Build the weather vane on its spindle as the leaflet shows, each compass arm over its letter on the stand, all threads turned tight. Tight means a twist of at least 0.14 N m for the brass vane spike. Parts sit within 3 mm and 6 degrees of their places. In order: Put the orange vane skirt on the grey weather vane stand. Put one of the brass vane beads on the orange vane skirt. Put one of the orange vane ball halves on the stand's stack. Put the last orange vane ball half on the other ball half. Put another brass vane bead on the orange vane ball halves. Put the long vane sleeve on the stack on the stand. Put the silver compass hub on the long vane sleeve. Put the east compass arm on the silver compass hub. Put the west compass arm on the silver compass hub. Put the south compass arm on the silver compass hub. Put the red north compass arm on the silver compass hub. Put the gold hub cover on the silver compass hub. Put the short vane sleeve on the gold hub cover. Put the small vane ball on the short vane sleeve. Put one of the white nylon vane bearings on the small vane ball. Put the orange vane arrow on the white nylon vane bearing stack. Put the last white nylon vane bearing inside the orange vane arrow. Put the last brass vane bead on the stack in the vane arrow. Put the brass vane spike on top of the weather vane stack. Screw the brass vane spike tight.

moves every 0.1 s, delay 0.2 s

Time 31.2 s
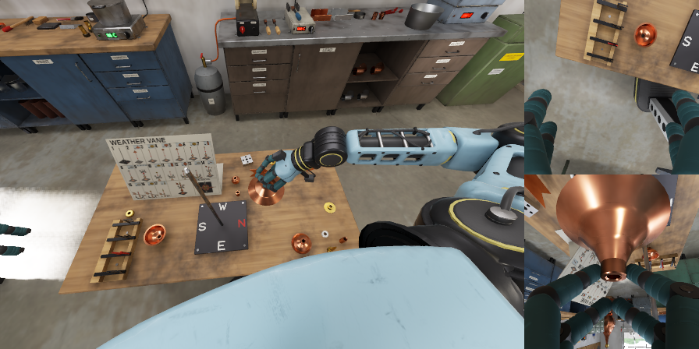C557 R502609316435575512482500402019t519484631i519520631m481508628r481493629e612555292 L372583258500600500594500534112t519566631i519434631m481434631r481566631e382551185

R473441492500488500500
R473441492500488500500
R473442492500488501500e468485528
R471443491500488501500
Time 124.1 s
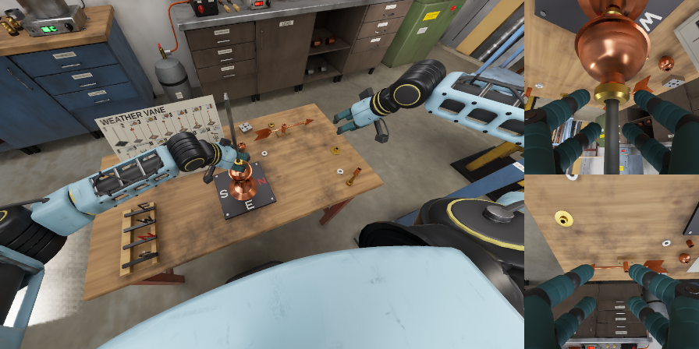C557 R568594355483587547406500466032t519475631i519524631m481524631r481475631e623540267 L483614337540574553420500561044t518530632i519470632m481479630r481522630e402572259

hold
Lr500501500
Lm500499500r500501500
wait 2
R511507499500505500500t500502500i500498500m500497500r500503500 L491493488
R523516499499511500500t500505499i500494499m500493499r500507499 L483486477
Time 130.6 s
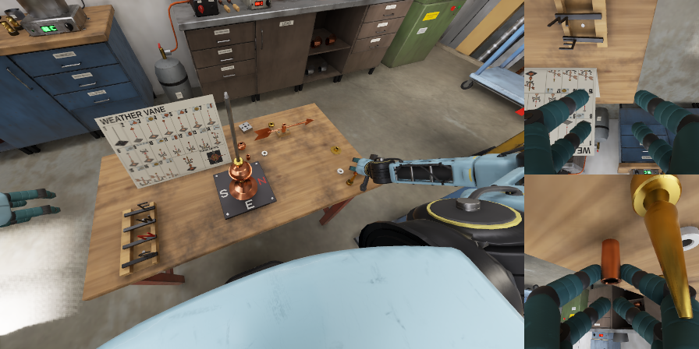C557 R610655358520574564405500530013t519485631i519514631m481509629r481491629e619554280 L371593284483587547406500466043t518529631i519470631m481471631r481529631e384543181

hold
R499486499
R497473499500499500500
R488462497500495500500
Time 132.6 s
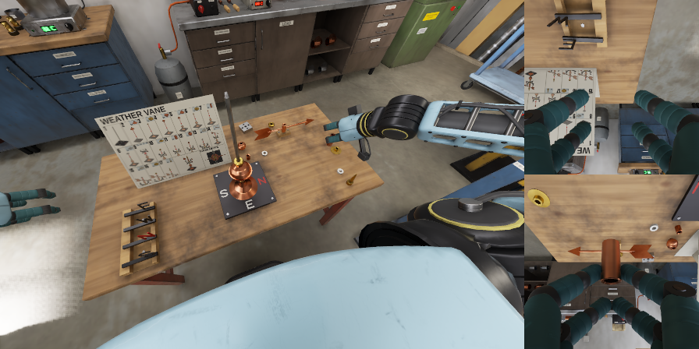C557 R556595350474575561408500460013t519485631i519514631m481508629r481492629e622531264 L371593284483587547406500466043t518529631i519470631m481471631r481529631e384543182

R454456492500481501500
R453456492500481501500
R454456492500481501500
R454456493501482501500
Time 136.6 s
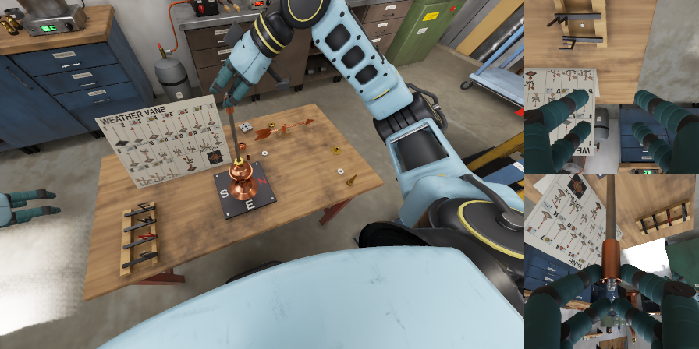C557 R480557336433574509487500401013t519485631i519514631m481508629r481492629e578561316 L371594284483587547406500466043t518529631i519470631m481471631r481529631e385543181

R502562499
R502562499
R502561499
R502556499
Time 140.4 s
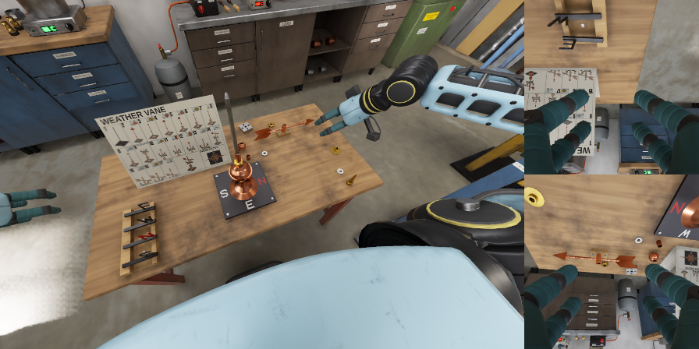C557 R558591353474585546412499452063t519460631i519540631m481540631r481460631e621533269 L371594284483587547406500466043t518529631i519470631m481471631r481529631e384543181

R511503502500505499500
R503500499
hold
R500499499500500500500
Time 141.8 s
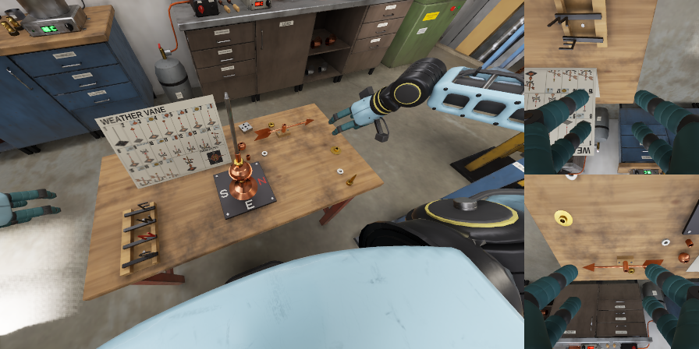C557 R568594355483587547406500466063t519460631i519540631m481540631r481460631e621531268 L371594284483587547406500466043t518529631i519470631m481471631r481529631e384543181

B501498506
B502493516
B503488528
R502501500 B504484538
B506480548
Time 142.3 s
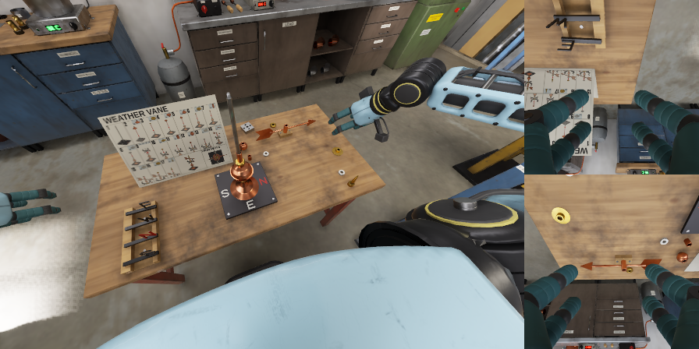C557 R568593355483587547406500466063t519460631i519540631m481540631r481460631e622531269 L371594284483587547406500466043t518529631i519470631m481471631r481529631e384543182

B507476557
B508473564
B510471570
B511469575
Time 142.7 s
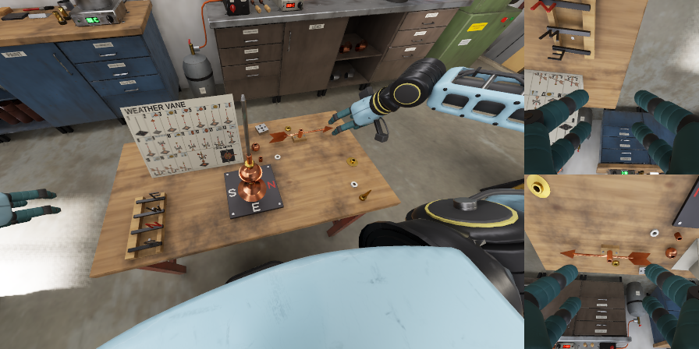C557 R568594355483587547406500466063t519460631i519540631m481540631r481460631e621531269 L371594284483587547406500466043t518529631i519470631m481471631r481529631e384543182

B510468577
B510468578
B511469577
B510469575
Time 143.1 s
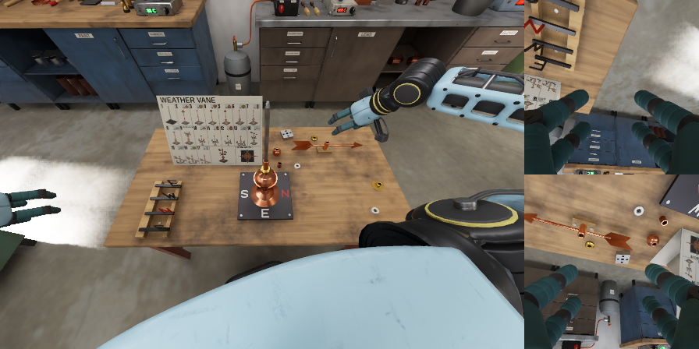C557 R568594355483587547406500466063t519460631i519540631m481540631r481460631e621531268 L371594284483587547406500466043t518529631i519470631m481471631r481529631e384543181

B509471571
B508474565
B508477557
B506480548
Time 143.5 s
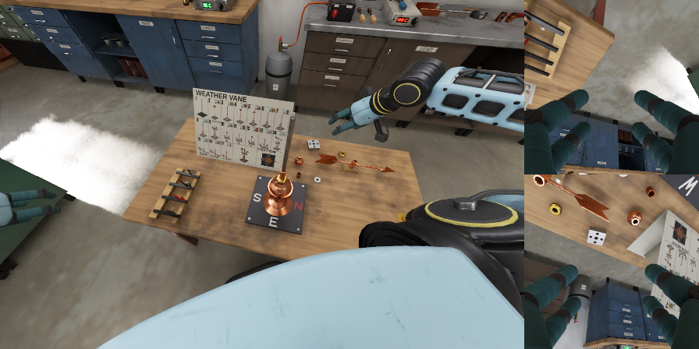C557 R568594355483587547406500466063t519460631i519540631m481540631r481460631e621531268 L371594284483587547406500466043t518529631i519470631m481471631r481529631e384543181

B504484538
B503488528
B502493516
hold
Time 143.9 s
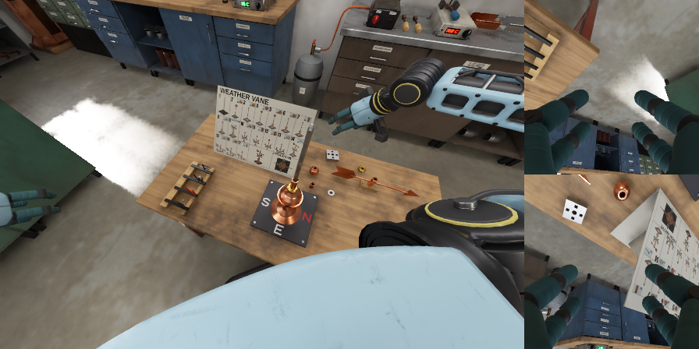C557 R568594355483587547406500466063t519460631i519540631m481540631r481460631e621531268 L371594284483587547406500466043t518529631i519470631m481471631r481529631e384543181

hold
hold
hold
hold
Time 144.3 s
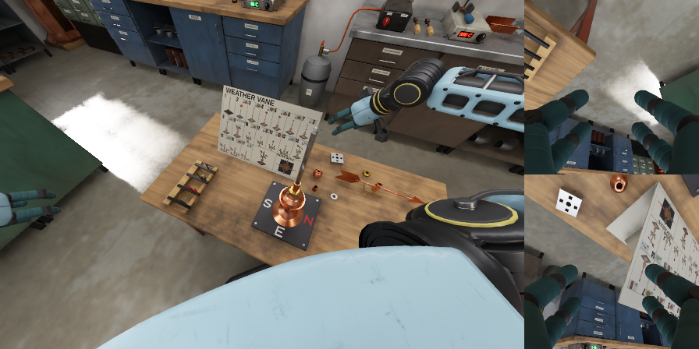C557 R568594355483587547406500466063t519460631i519540631m481540631r481460631e621531268 L371594284483587547406500466043t518529631i519470631m481471631r481529631e384543181

R508513507497504499500
R515527514495508499500
R521541521492512498500
R525548525491514498500
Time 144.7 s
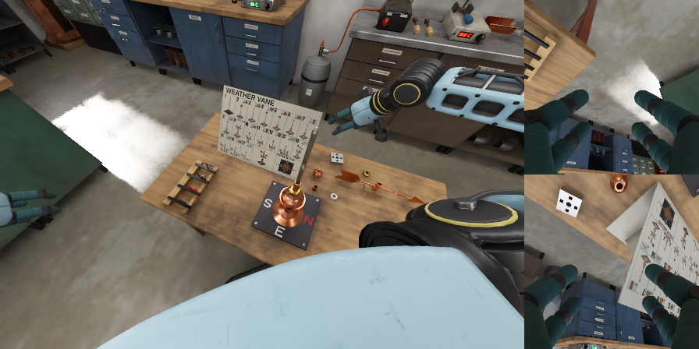C557 R569595356484587547406500467064t519460631i519540631m481540631r481460631e621532269 L371594284483587547406500466043t518529631i519470631m481471631r481529631e384543182

R528552526490515497500
R529553527490516498500
R529553526490516498500
R528553526490517499500
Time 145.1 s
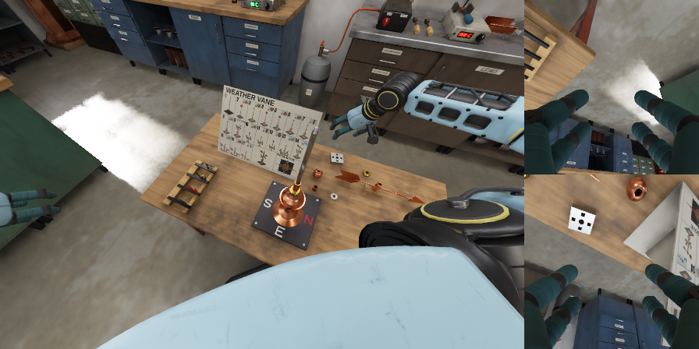C557 R577611364492592538402499482064t519460631i519540631m481540631r481460631e620544279 L371594284483587547406500466043t518529631i519470631m481471631r481529631e384543181

R528553526490516499500
R527551525490516499500
R524545521492513499500
R518535516494511499500
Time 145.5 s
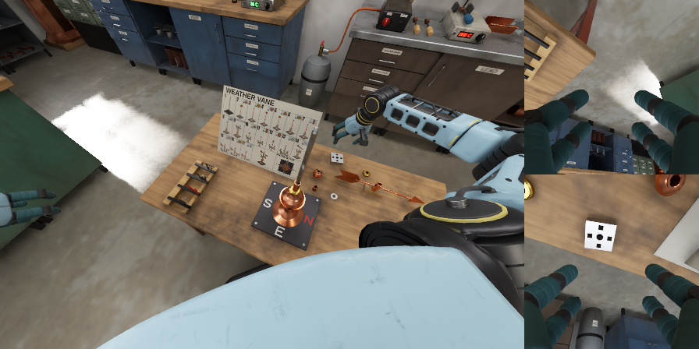C557 R588630374499596526400499502064t519460631i519540631m481540631r481460631e613561289 L371594284483587547406500466043t518529631i519470631m481471631r481529631e384543181

R511520509
R505508503499503499500
hold
hold
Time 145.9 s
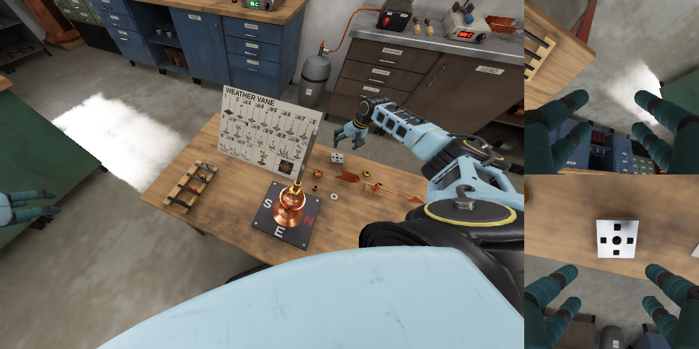C557 R595644380502599517401499515064t519460631i519540631m481540631r481460631e603571297 L371594284483587547406500466043t518529631i519470631m481471631r481529631e384543181

hold
hold
hold
R497515497502501500500
R494530494504501500500
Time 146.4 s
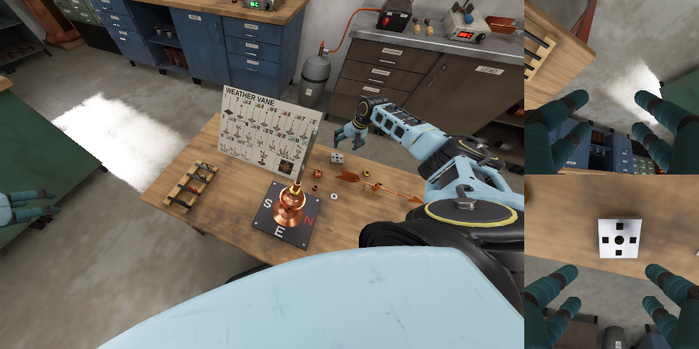C557 R595644381503598517401500516064t519460631i519540631m481540631r481460631e602571297 L371594284483587547406500466043t518529631i519470631m481471631r481529631e384543181

R493539493505501499500
R493538494505501499500t500501500i500499500m500499500r500501500
R495531497504501499500t500505500i500493500m500493500r500507500
R497522499t500501500i500499500m500499500r500501500
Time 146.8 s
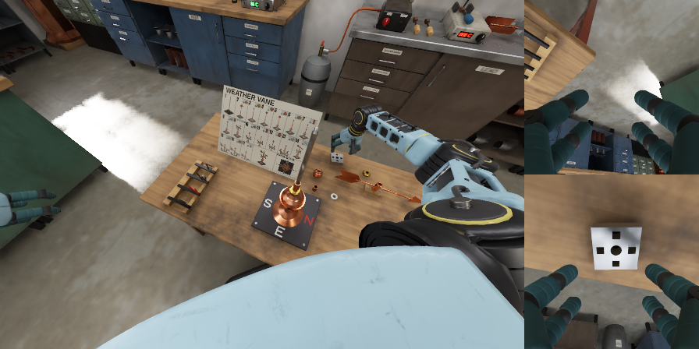C557 R594653380503598520401500517064t519460631i519540631m481540631r481460631e602574296 L371594284483587547406500466043t518529631i519470631m481471631r481529631e384543181

R500512500
hold
hold
Rt500506500i500494500m500494500r500506500
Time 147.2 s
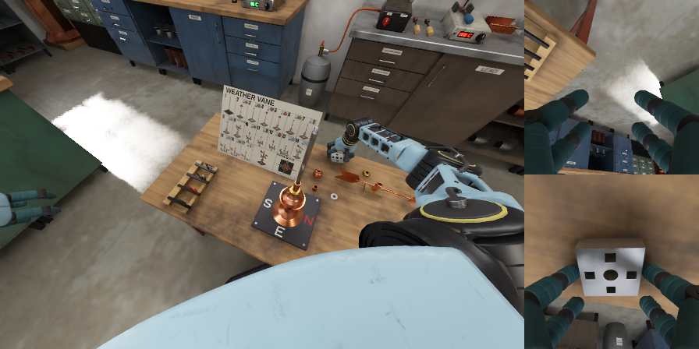C557 R592662379504597523402500518059t519462631i519537631m481538631r481462631e599578296 L371594284483587547406500466043t518529631i519470631m481471631r481529631e384543181

Rt500512500i500488500m500488500r500512500
Rt500512500i500488500r500512500
Rt500502500i500501500m500488500r500512500
Rt500498499m500489499r500511500
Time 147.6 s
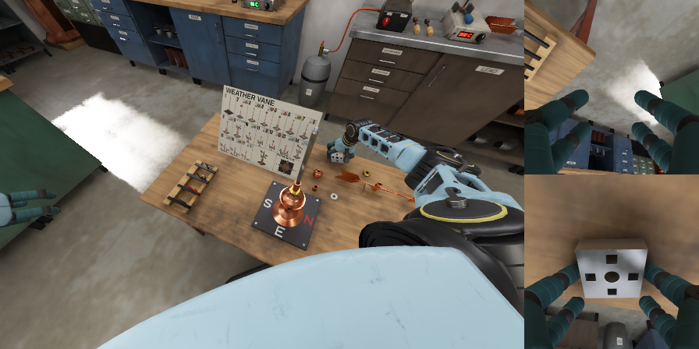C557 R592662379504597524402500518053t519466631i519535631m481535631r481465631e599579296 L371594284483587547406500466043t518529631i519470631m481471631r481529631e384543181

Rt500507499i500489498m500492498r500507499
Rt500514497i500478495m500486495r500513495
Rt500519495i500471492m500481492r500518492
Rt500518496i500472493m500484494
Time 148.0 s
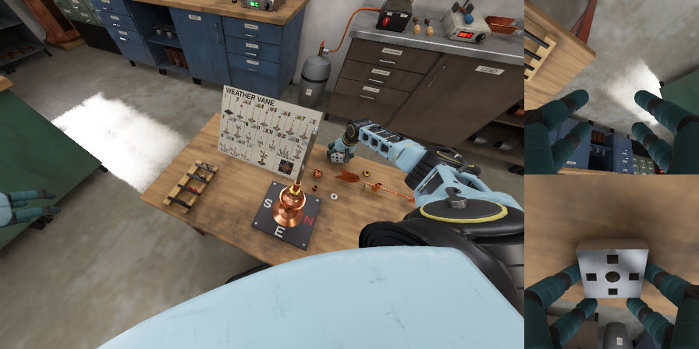C557 R592662379504597524402500518053t519466631i519536631m481522631r481478631e599579296 L371594284483587547406500466043t518529631i519470631m481471631r481529631e384543181

Rt500520496i500470492m500488496r500512496
Rt500519496m500495499r500505499
Rm500497499r500503500
hold
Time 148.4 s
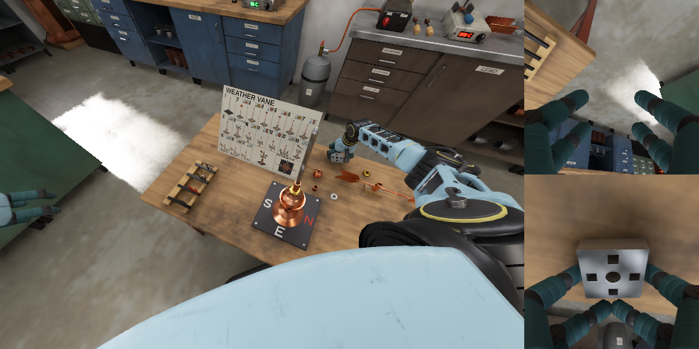C557 R592662379504597524402500518049t519468631i519534631m481506625r481493625e599579296 L371594284483587547406500466043t518529631i519470631m481471631r481529631e384543181

hold
R499485498
R498471497
R493457494500499501500e521475492
R486449490500498501500
R480444486500497500500
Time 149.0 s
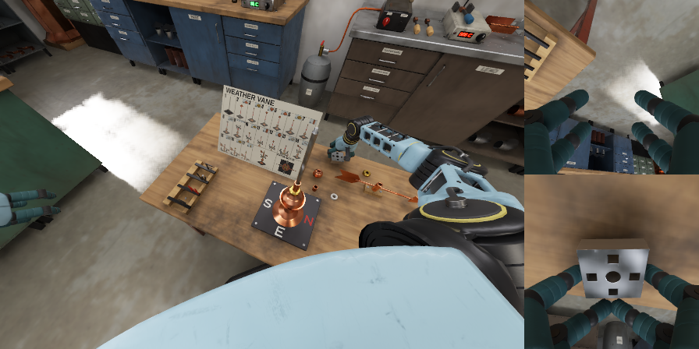C557 R592658379505597524402500518049t519469631i519534631m481506625r481493626e601577295 L371594284483587547406500466043t518529631i519470631m481471631r481529631e384543181

R475442483500496500500
R473441481499496500500
R472441480499496500500
R472440481499496501500
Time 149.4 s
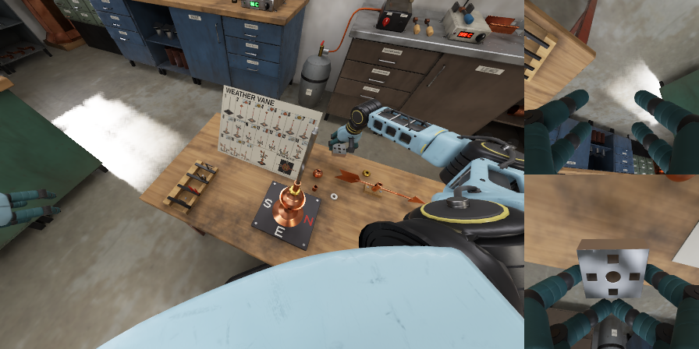C557 R586639375504597525401500514049t519469631i519534631m481506625r481493626e609566292 L371594284483587547406500466043t518529631i519470631m481471631r481529631e384543181

R471441481499496501500
R471440481499496501500
R472440481499496500500
R472440481499496500500
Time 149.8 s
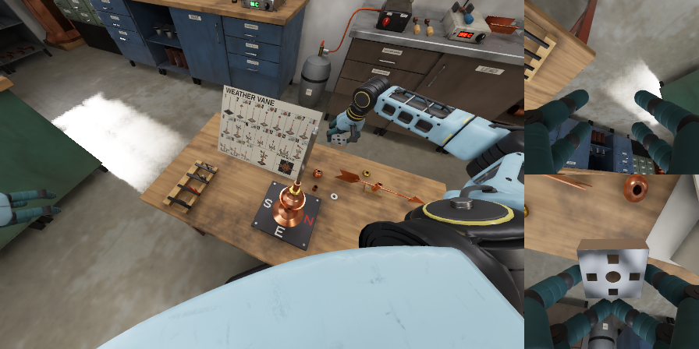C557 R575619368502597525400500510049t519469631i519534631m481506625r481493626e613558289 L371594284483587547406500466043t518529631i519470631m481471631r481529631e384543181

R472440481499496500500
R472441480499496500500
R472441480500495500500
R472441481500496500500
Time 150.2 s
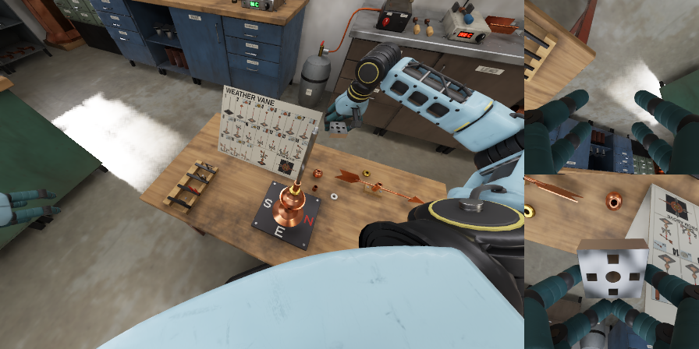C557 R565598362501597525400500505049t519469631i519534631m481506625r481493626e613555290 L371594284483587547406500466043t518529631i519470631m481471631r481529631e384543181

R471441481500496501500e481497524
R469443479499496501500e480488525
R466445477499495500500e476480527
R463449474499494500500e478471523 Le500500501
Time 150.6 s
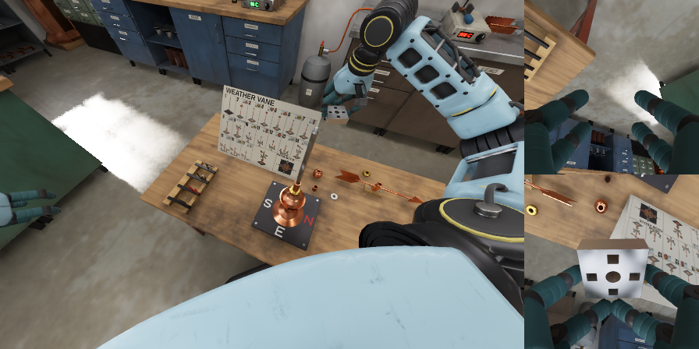C557 R555577355500597525400500500049t519469631i519534631m481506625r481493626e608555297 L371594284483587547406500466043t518529631i519470631m481471631r481529631e384543181

R458454472500494500500e478464519
R454462469500493500500e478464517
R451469467500493500500e474464516
R448479465499492500500e471467515
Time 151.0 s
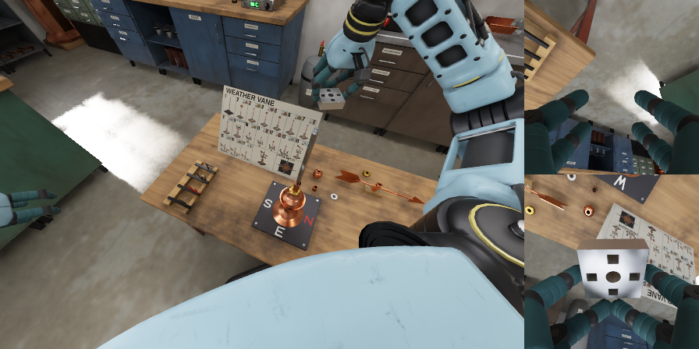C557 R542559347498597524400500493049t519469631i519534631m481506625r481493626e601547305 L371594284483587547406500466043t518529631i519470631m481471631r481529631e384543181

R445488464500492501500e473467511
R444497462500492501500e472466508
R445504462500492501500e470467506
R446510463499492501500e465474508
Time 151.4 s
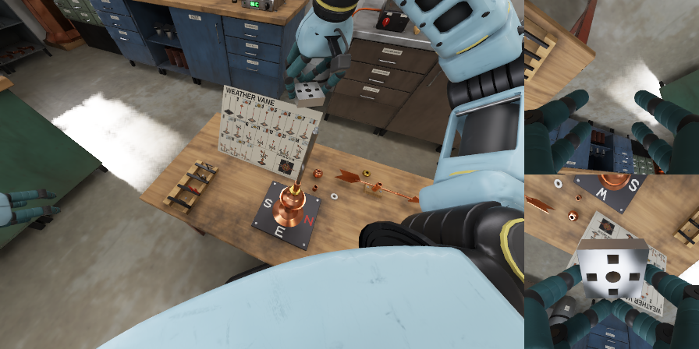C557 R523551335497597524401501484049t519469631i519534631m481506625r481493626e591534310 L371594284483587547406500466043t518529631i519470631m481471631r481529631e384543181

R446514463499492501500e460483510
R446516464499492501500e455489511
R448516465499492501500
R455514469499493501500
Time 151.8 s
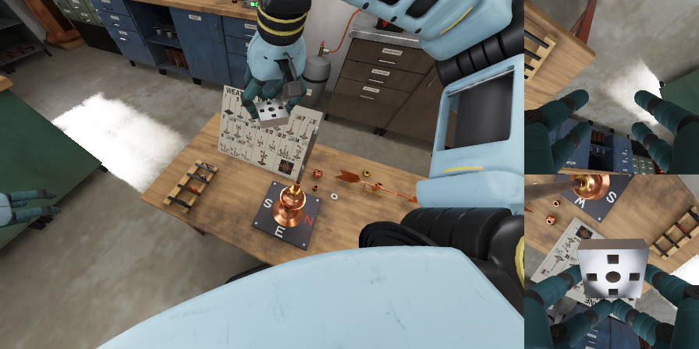C557 R503554322494597524403501475049t519469631i519534631m481506625r481493626e579524313 L371594284483587547406500466043t518529631i519470631m481471631r481529631e384543181

R465511475500495501500
R480506484500497501500
hold
hold
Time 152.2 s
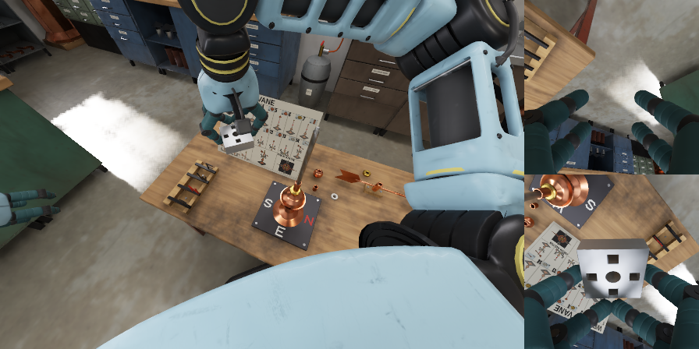C557 R486559310493597523406501467049t519469631i519534631m481506625r481493626e562522316 L371594284483587547406500466043t518529631i519470631m481471631r481529631e385543181

R501499499
hold
hold
R501495499e501495500 L501495499e500495501
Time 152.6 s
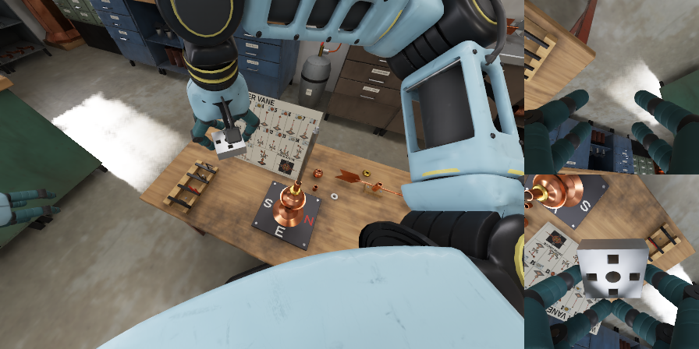C557 R484560309492597523406500466049t519469631i519534631m481506625r481493626e561522316 L371594284483587547406500466043t518529631i519470631m481471631r481529631e384543181

R502488499e501488500 L501488499e500488501
R502479500e501480500 L502479499e500480501
R502472499e500475500 L502472499e500476501
R501468499e499472499 L501468499e499474501
